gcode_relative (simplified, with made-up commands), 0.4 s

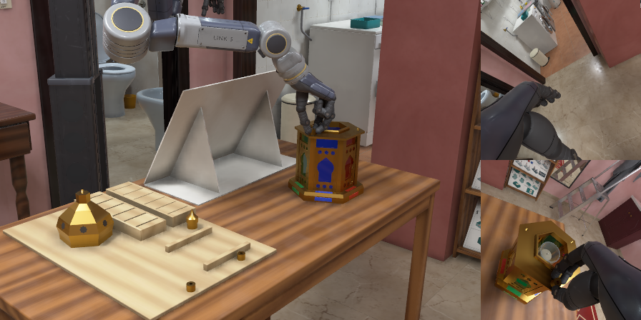R 487 -311 176, 0 0 -100, 94 34 0, 7, tips 13 35 124, 24 58 126, 6 57 125, -10 42 56, -22 42 51. L 243 548 355, 0 0 -100, -50 -86 0, 96, tips 15 12 123, 21 -106 124, 4 -106 125, -13 -107 122, -28 -104 102. Base. Camera 283 -1621 553, 3 94 -33, 100 -3 1

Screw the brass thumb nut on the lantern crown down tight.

T1 G91 G1 X1.4 Y-0.1 Z1.0 A0.0 B-0.4 C-41.4 S0.0
T1 M100 (thumb) 1.4 0.0 -0.1
T1 M100 (index) -0.5 -0.6 -0.9
T1 M100 (ring) 0.1 1.7 -0.8
